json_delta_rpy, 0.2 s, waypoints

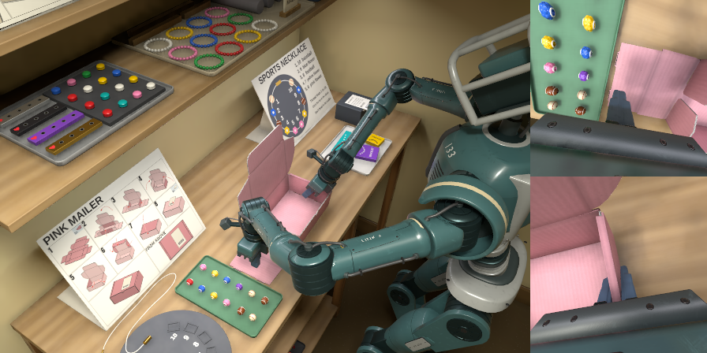R 516 -51 20, 49 1 -87, 2 -100 0, 9. L 487 309 54, 0 0 -100, 3 -100 0, 0. Base. Camera 30 980 1098, 40 -63 -66, -84 -54 0

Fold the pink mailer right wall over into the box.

{"right": {"position": {"x": -1.5, "y": -2.5, "z": -22.2}, "rotation": {"roll": 0.1, "pitch": -0.1, "yaw": -0.1}, "grip": 0.07}, "left": {"position": {"x": 2.1, "y": 0.0, "z": -1.7}, "rotation": {"roll": 0.0, "pitch": 0.2, "yaw": 0.0}}}
